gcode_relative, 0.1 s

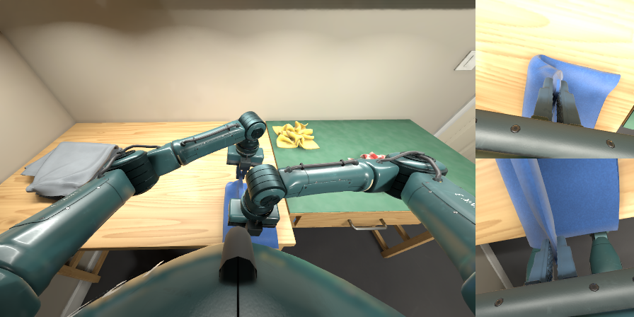R 284 -22 867, 0 13 -99, 1 -99 -13, 8. L 474 -9 866, 0 13 -99, 0 -99 -13, 8. Base. Head 0 45. Camera 111 0 1316, 71 0 -71, 0 -100 0

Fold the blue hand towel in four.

T1 G91 G1 X-0.1 Y-6.7 Z-5.1 A1.3 B0.0 C0.0 S5.7
T2 G91 G1 X0.4 Y-6.7 Z-4.4 A1.3 B-0.2 C0.0 S5.1
